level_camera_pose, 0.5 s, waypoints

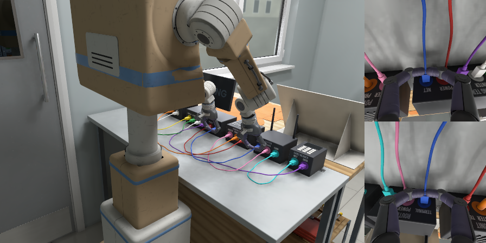R 325 540 1078, 29 95 13, -65 9 75, 1, tips 0 -10 129, 0 8 130. L 159 540 1271, 19 95 24, -65 -7 76, 1, tips 0 10 129, 0 -8 130. Base. Camera 1373, 1 36 93, 100 -2 0
R581635520529595513435509575001t500500500i500500500 L540635568519595524435493576001t500500500i500500500 B500500500

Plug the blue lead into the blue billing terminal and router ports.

R581635519529595513435509576000t500504499i500494497 L539635567519595524434494575000t500497499i500505497 B501500500
